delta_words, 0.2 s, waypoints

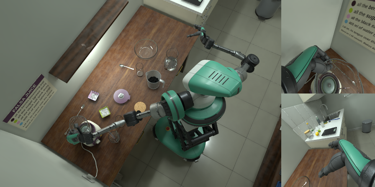R 344 1466 1107, -74 50 45, 53 1 85, 96, tips 15 -12 123, 21 106 124, 4 106 125, -13 107 122, -28 104 102. L -527 1498 328, -31 72 61, 84 -8 53, 1, tips 15 -36 124, 21 -52 126, 4 -51 126, -12 -49 120, -28 -50 109. Base. Camera 1794, -4 93 37, 100 4 0

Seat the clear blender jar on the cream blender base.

R down 1 away 1 tipaway 0t500500500i500500500m500500500r500500500l500500500 L left 1 down 1 away 1 tipaway 0 open 21t500511499i500486500m500486500r500484501l500485500 B500500500
